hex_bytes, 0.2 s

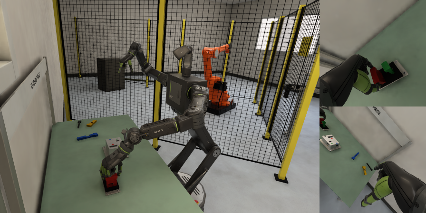R -259 262 1529, 0 100 1, -77 0 -63, 72, tips 15 -12 123, 15 105 124, 6 44 74, -10 40 66, -22 39 60. L -191 608 727, 0 100 0, 91 0 42, 32, tips 15 -14 124, 15 -80 126, 6 -43 74, -10 -40 66, -21 -39 60. Base. Camera 680, 2 33 94, 100 -5 0

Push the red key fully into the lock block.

80080080080080080041D800800800800800800800800800800800800800800800800800800800800800D828226AC77F8339467738008007F38008007F380C8007EF800800800
